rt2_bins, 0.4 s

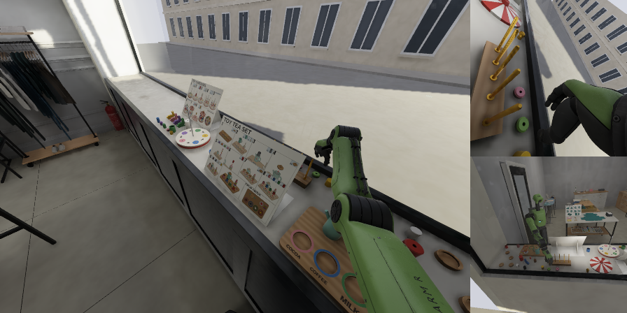R 789 -164 113, 10 -26 -96, 93 36 0, 49, tips 15 15 124, 24 78 125, 6 79 125, -10 41 66. Base. Camera 130 29 584, 73 26 -63, 34 -94 0

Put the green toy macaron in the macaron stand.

0 128 128 95 128 128 128 126 128 128 128 128 128 128 128 128 128 128 128 128 128 128 128
